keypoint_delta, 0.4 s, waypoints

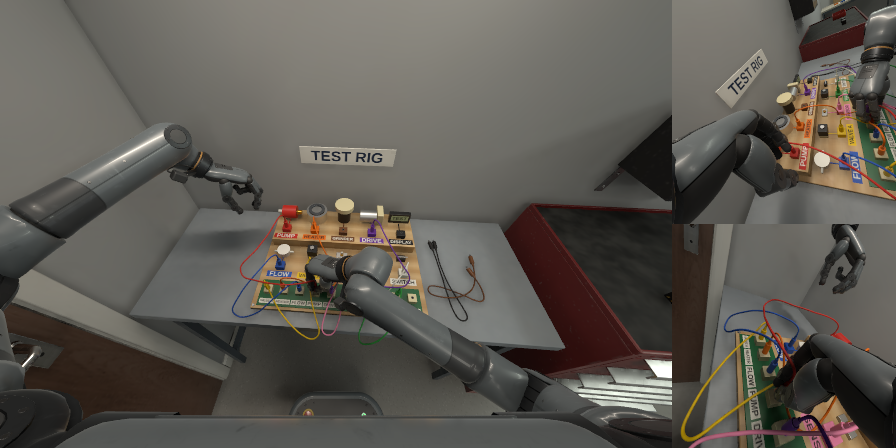R -59 579 280, -23 97 -7, -76 -14 64, 1, tips 15 36 123, 24 50 125, 6 57 125, -14 43 56. L -248 437 451, 11 98 -18, -86 0 -51, 27, tips 17 -25 124, 25 -68 125, 6 -68 124, -13 -41 67. Base. Head 0 49. Camera 642, 0 75 66, 100 0 0

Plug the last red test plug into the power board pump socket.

R501509499496500503503501497t505522491i499488495m500487494r500500500 L499501501505499502497499497t500500500i500500499m500501500r500500500 B500500500
